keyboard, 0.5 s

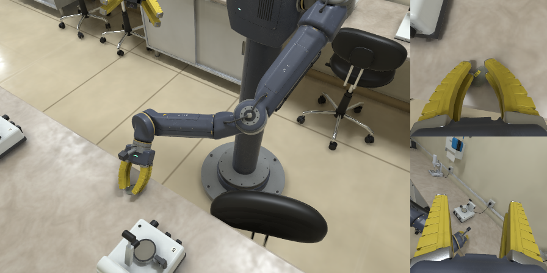R -194 408 774, 9 7 -99, -94 -32 -11, 110. L -259 930 555, -26 72 -64, -93 -1 37, 26. Camera 1711, 0 76 65, 100 0 0

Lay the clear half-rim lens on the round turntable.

L> d36 w6 q18 x2
